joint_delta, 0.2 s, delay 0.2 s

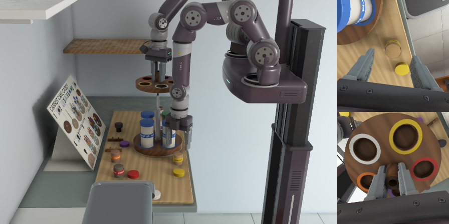R joints -27 16 31 87 0 45 146, 422 -6 321, 0 0 -100, 87 -49 0, 24. L joints -9 31 54 93 -11 1 80, 345 145 97, 1 0 -100, -86 50 0, 70. Torso joints 888. Base. Camera 436 1548 798, -3 -93 -37, -100 3 1

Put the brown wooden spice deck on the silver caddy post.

R500515510497500478458476 L500501499501500500500500 B500500500
